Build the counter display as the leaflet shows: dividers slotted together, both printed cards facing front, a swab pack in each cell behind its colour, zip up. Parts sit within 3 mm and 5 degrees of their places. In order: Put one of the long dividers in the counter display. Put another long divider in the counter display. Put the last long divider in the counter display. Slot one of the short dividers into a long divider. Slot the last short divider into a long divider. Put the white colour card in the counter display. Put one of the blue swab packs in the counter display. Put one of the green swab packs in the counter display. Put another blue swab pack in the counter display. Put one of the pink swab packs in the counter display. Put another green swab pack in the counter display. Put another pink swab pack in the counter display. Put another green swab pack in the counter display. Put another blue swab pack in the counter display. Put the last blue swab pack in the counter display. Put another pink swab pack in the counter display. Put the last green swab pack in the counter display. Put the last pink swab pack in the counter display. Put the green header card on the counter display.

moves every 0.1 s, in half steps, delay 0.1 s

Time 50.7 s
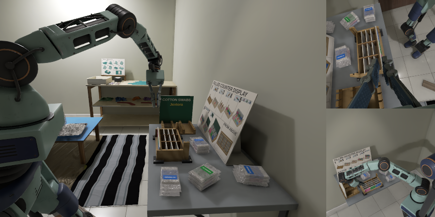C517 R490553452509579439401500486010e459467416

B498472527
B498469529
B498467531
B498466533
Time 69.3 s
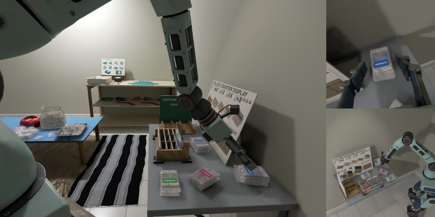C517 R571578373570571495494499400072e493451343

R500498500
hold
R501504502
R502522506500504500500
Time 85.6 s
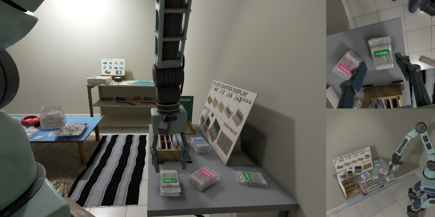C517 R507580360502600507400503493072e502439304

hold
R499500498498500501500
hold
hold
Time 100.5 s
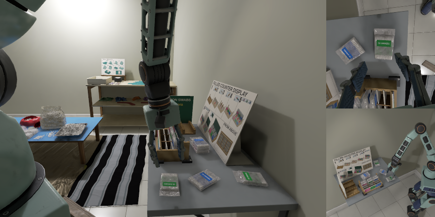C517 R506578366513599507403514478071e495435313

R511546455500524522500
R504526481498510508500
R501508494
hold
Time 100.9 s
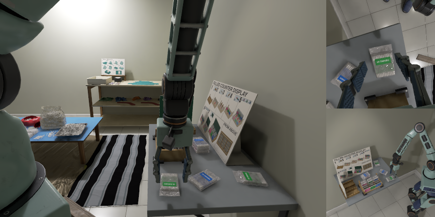C517 R507585358499600507400500494072e507443303

R501500497498500501500
hold
hold
R497522502500508500500
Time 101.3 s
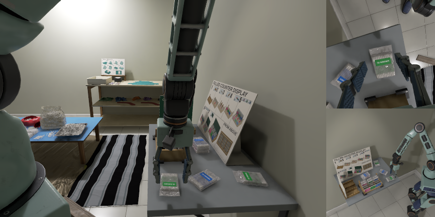C517 R507585357499600507400499494072e507443303

R494542502500514500500
R495542503500510500500
R498532501
R500518500
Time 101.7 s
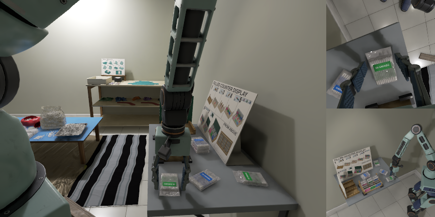C517 R507594358499600507400499501071e509447311

R502508499501500497483
R500502500
R500500500500500500500
hold
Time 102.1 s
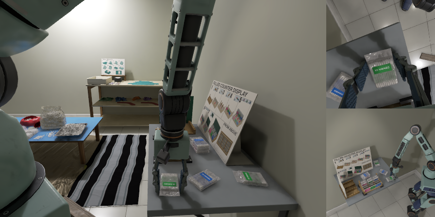C517 R507595358500600507400500501056e509447312

R500498500
R500478500
R498454504500496496500e483474473
R493442526500478478500e441450516
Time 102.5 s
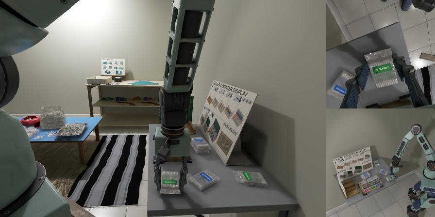C517 R507590358501600507400501500056e507444309

R485438555498460461500e404438565
R480432577495452451500
R482430583491450449500
R483432585487452447500
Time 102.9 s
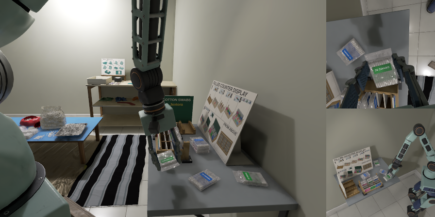C517 R504575373532594508412532466056e486433323

R484436589483454447500
R484440594478456448500
R488446589473458446500
R489454586470462446500
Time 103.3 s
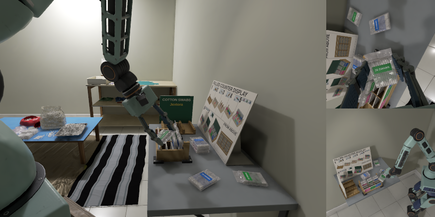C517 R502562392563577509447552433056e475436339

R490460585467466445500
R495470581463470446500
R498482578460472445500e456580590
R501496571455476445500
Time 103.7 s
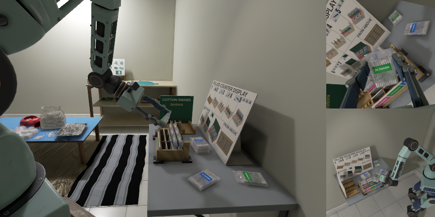C517 R501554411587549509486542410056e465449359

R503512564454482447500
R503534553455486448500
R504552540456490450500
R505552523467494464500
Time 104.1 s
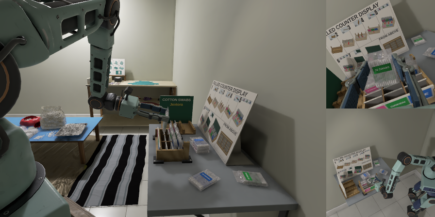C517 R501559422598520507505513401056e456467372

R504542507481496479500
R504524500492498491500
R502510499496498498500
Re509500499
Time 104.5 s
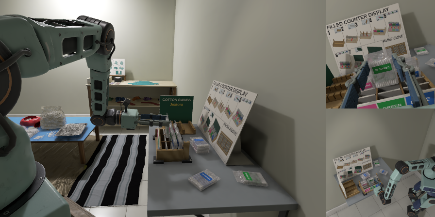C517 R502566424600507507508499400056e450484379

R502500499
hold
hold
hold
R503518501
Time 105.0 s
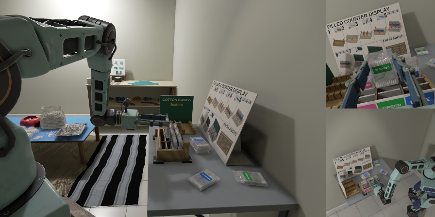C517 R502566424599507508508499400056e451484379

R504534500
R503546501
R500550500
R500548500
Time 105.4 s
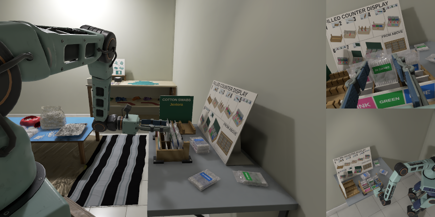C517 R502574424599507508508499400056e450490380

R500540500
R500522500
R500506500
R500500500499500503500
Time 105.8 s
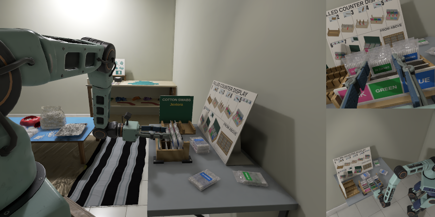C517 R502580424599507508508499400056e449498381

hold
R500500500500500500506
hold
hold
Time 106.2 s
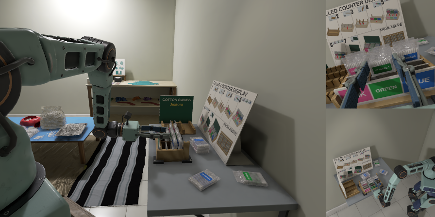C517 R502580424599507508508499400063e449497381

hold
R497498499
R482484497
R465466494498500504500e495462496
R460446483489502519500e516412485
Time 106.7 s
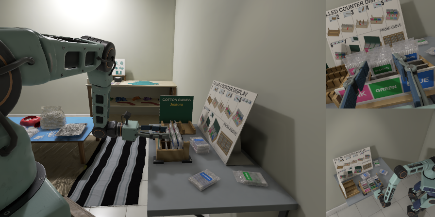C517 R501579424599508508508498400062e449496381

R471432466479504537510e542366466
R498428442471502552500e573334436
R521434422466500562500e599324403
R545452411465498568500
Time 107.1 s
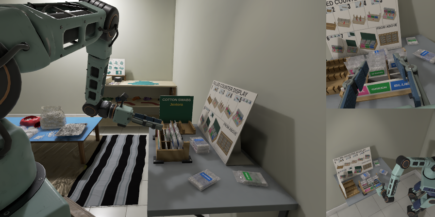C517 R495566417594534505509487401068e457469373

R560470409466496569500
R574492412470492567500
R584510420473488565500e599450372
R589526431477486565500e603488391
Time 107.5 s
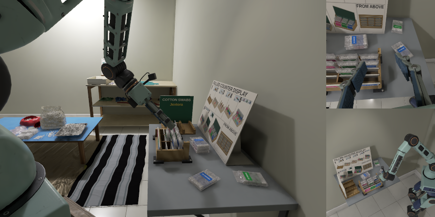C517 R509559394561579494528472408072e484439337

R591538439481486562500e610522408
R593550445484486560500e619556426
R591562453487486558500e620586439
R585570462491486556500e611610455
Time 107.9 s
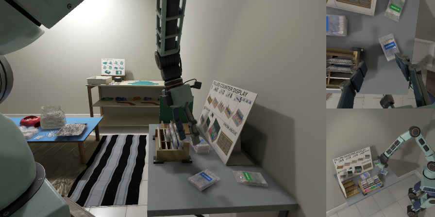C517 R525567382524596487547477415072e502444323

R574574471493486552500e594626473
R550566482497488543500e567614486
R527550490499490532500
R511526495500494514500
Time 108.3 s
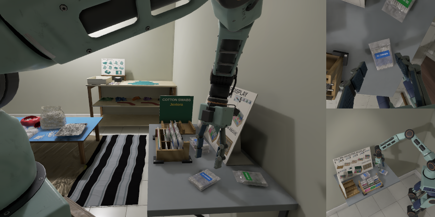C517 R541583375483597484562498421072e524474315

hold
hold
hold
R501524497500508500500
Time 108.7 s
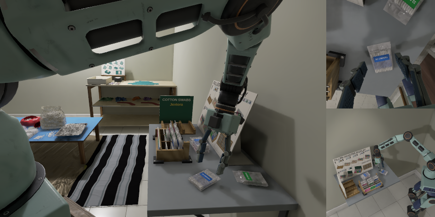C517 R542585375480597483563500422072e524476316

R502544496500514500500
R502544496500510500500
R500530500
R501518502
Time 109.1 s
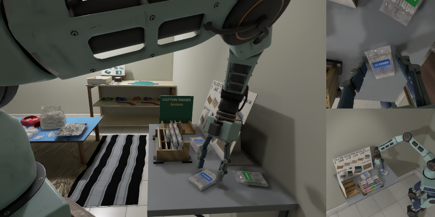C517 R542593374478596485558500418072e526481316

R501510502500500500482
hold
hold
hold
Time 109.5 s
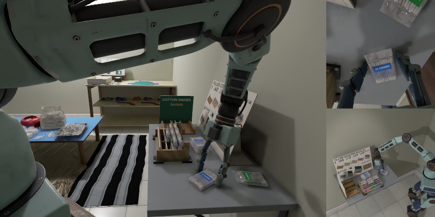C517 R542595374478596485558500418072e526482317

hold
hold
hold
hold
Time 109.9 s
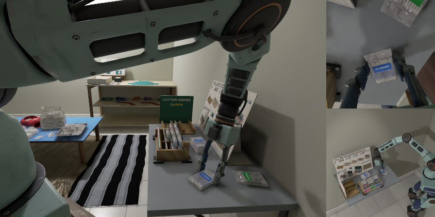C517 R542595375478596485558500418056e526481317

R499496498
R499478498
R498452501501502494500
R487428509504508476500
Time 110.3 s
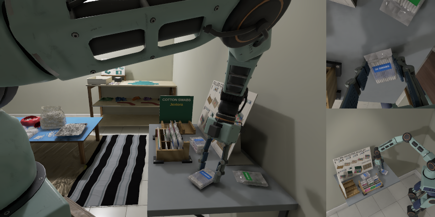C517 R542591374479597485557500418056e526480316

R471412514505512459500
R450410523505514449500e418364513
R439418530508516445500e398374530
R428424539511516443500e378390547
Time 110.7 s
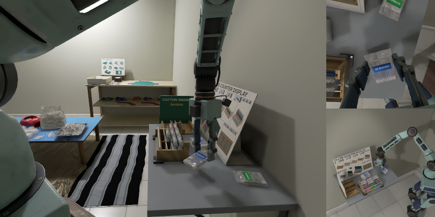C517 R532571379515598489545484412056e508448318

R422432545514518441500e371416562
R423448550519518438500e380450572
R423460554523518435500e396484586
R430476557525516436500
